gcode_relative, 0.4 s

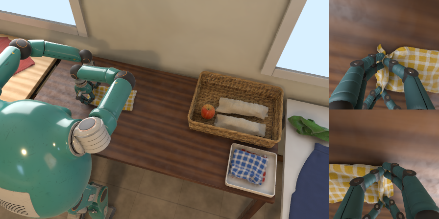R 423 48 791, 0 0 -100, -16 99 0, 0, tips 0 -8 146, 12 5 147, -12 6 147. L 531 59 791, 0 0 -100, 14 -99 0, 0, tips 0 8 146, 12 -7 147, -12 -5 147. Base. Camera -381 -610 2050, 56 15 -81, 28 -96 2

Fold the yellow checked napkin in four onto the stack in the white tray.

T1 G91 G1 X-0.1 Y-3.7 Z22.4
T2 G91 G1 X0.5 Y-3.3 Z22.6
